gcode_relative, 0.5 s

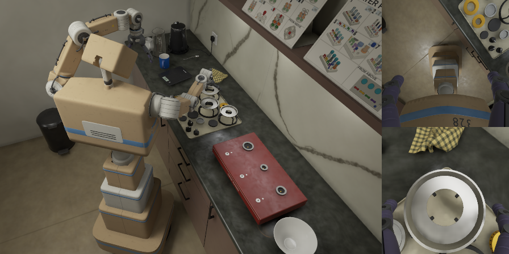R 668 -374 92, 57 -6 -82, -10 -99 0, 126, tips 0 -82 142, 0 81 143. L 347 -14 455, 0 0 -100, 0 -100 0, 126, tips 0 75 146, 0 -74 147. Base. Camera -925 -585 1333, 68 14 -72, 23 -97 3

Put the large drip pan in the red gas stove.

T1 G91 G1 X0.8 Y0.1 Z-10.0 A-0.2 B-0.3 C-0.2 S126.1
T1 M100 (thumb) 0.0 3.0 2.3
T1 M100 (index) 0.0 -2.3 1.6
